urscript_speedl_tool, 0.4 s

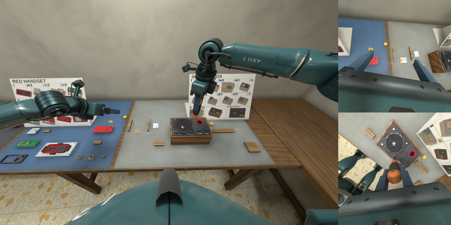R 122 304 373, -2 100 -1, 54 2 84, 31. L -296 353 398, 19 71 68, 97 -3 -25, 110. Base. Head 0 43. Camera 571, 0 68 73, 100 0 0

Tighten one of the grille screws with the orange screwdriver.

speedl(in_tool([0.000, 0.003, -0.002, 0.00, 0.00, 0.99]), a=5) # right
rq_move(205) # right
speedl(in_tool([0.000, 0.000, 0.000, 0.00, 0.00, 0.00]), a=5) # left
rq_move(0) # left
set_base([0.000, 0.000, 0.000])
set_head([0.00, 0.00])
